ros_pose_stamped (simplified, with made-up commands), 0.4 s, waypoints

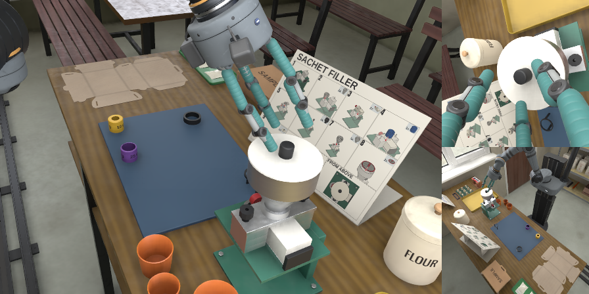R 570 -316 369, 41 -36 -84, -89 -37 -27, 58. Base. Camera 204 -689 710, 45 66 -60, 85 -52 7
pose: {position: {x: 0.5696, y: -0.3157, z: 0.3694}, orientation: {x: 0.777, y: -0.561, z: 0.285, w: 0.029}}
gripper: {position: 0.0579}
base: {forward: 0.0000, left: 0.0000, turn_left: 0.000}

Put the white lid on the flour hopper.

pose: {position: {x: 0.5501, y: -0.2965, z: 0.4118}, orientation: {x: 0.778, y: -0.560, z: 0.283, w: 0.030}}
base: {forward: 0.0000, left: 0.0001, turn_left: 0.000}
